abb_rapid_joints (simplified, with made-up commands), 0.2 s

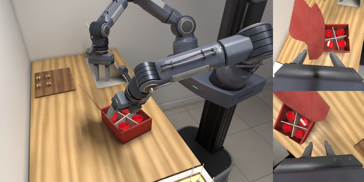R joints 20 48 36 83 -45 59 -10, 569 -168 180, 10 16 -98, 64 -77 -6, 40. L joints 20 53 36 70 -24 55 -77, 627 126 211, 16 -48 -86, -99 -5 -16, 80. Torso joints 579. Base. Camera 895 666 726, -43 -70 -58, -85 52 0
T_ROB_R: MoveAbsJ [19.7,48.0,36.2,82.8,-45.1,58.6,-9.9], v10, fine, tool0;
T_ROB_R: g_MoveTo 39.8;
T_ROB_L: MoveAbsJ [19.6,53.0,36.2,69.6,-23.7,55.1,-77.3], v10, fine, tool0;
T_ROB_L: g_MoveTo 79.8;
Set_torso [579.1];
Set_base [0.0,0.0,0.0];

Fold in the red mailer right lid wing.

T_ROB_R: MoveAbsJ [21.0,49.2,38.5,80.5,-45.0,60.4,-19.8], v50, fine, tool0;
T_ROB_L: MoveAbsJ [14.6,59.6,35.6,55.6,-24.1,60.6,-79.0], v300, fine, tool0;
T_ROB_L: g_MoveTo 75.8;
